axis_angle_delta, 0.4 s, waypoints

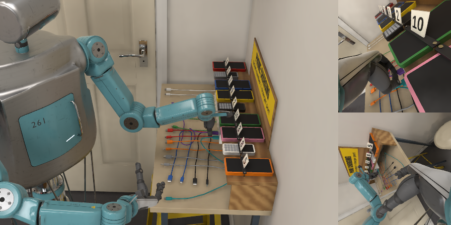R 432 124 201, -59 78 21, 35 48 -80, 96, tips 15 -12 123, 21 106 124, 4 106 125. L 344 558 78, 15 2 -99, 69 -72 9, 0, tips 16 -38 107, 19 -51 108, 6 -45 63. Base. Camera 1096 -532 1072, -55 62 -56, 74 67 0

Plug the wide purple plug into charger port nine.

right position: 0.1 0.1 0.0; thumb: 0.0 0.0 0.0
left position: 0.2 0.2 0.0; rotation: 0.46 -0.79 -0.41 0.4; gripper: 0.1; thumb: 0.4 -1.8 -1.2; index: 0.4 1.7 -1.3; middle: 0.0 0.0 0.0
base: 0.0 0.0 0.0
